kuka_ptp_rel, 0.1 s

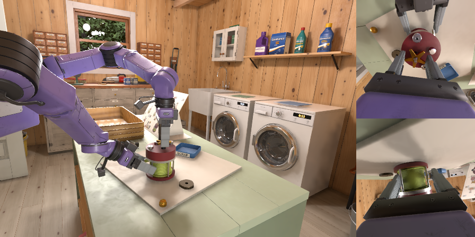R joints 100 -14 50 89 10 53 -76, 492 203 51, 66 49 -56, -60 80 0, 80. L joints 116 38 54 90 86 86 -146, 552 209 149, 0 0 -100, -28 96 0, 54. Torso joints 684. Base. Camera 651 -466 394, -7 97 -23, 100 8 4

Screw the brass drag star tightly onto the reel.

R: GRIP(70.1)
L: PTP_REL {A1 0.00, A2 0.00, A3 0.00, A4 0.00, A5 0.00, A6 -0.01, A7 -0.14}
L: GRIP(67.0)
